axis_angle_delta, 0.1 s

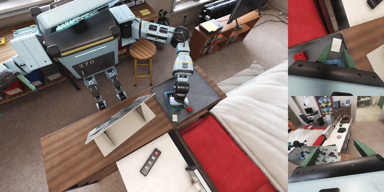R 387 -299 490, 86 39 -34, 42 -91 2, 110. L 587 335 45, 35 -22 -91, -51 -86 0, 43. Base. Camera 775 -24 896, -42 24 -87, 48 88 1

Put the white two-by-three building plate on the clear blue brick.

right position: 0.0 0.0 0.0
left position: 0.6 -0.4 -1.4
base: 0.0 0.0 0.0
